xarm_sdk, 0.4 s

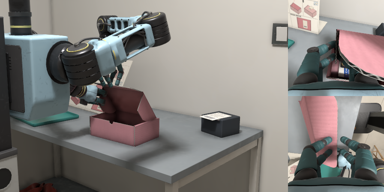R 440 2 233, 2 0 -100, -100 -1 -2, 19, tips 18 -17 131, 19 18 131, -19 18 131, -19 -18 131. L 497 104 145, 91 7 -42, 11 -99 8, 0, tips 19 7 129, 19 -5 129, -19 -6 129, -19 6 129. Base. Camera -656 -1004 485, 78 60 -20, 61 -79 0
right.set_servo_cartesian([440.2, 2.0, 232.7, -178.8, -0.2, -89.7])
right.set_gripper_position(143)
right.move_thumb(18.5, -16.7, 130.7)
right.move_index(18.6, 18.3, 131.2)
right.move_middle(-18.6, 18.0, 130.8)
right.move_ring(-18.6, -17.8, 130.7)
left.set_servo_cartesian([496.6, 104.2, 145.3, 169.3, -64.7, 16.1])
left.set_gripper_position(0)
left.move_thumb(18.5, 7.1, 128.8)
left.move_index(18.6, -5.5, 128.9)
left.move_middle(-18.6, -6.1, 129.0)
left.move_ring(-18.6, 6.5, 128.9)
base.move(0.0, 0.0, 0.0)

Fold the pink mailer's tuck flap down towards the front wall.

right.set_servo_cartesian([436.8, 1.8, 220.5, -173.0, -0.1, -89.6])
right.set_gripper_position(157)
right.move_thumb(18.5, -18.5, 131.6)
right.move_index(18.6, 18.4, 131.2)
right.move_middle(-18.6, 17.9, 130.8)
right.move_ring(-18.6, -18.0, 130.9)
left.set_servo_cartesian([497.0, 104.5, 146.2, 169.4, -64.4, 16.2])
left.move_thumb(18.6, -10.5, 119.4)
left.move_index(18.6, 24.8, 106.4)
left.move_middle(-18.6, 23.9, 106.9)
left.move_ring(-18.6, -23.5, 106.9)
base.move(0.2, 0.2, 0.0)
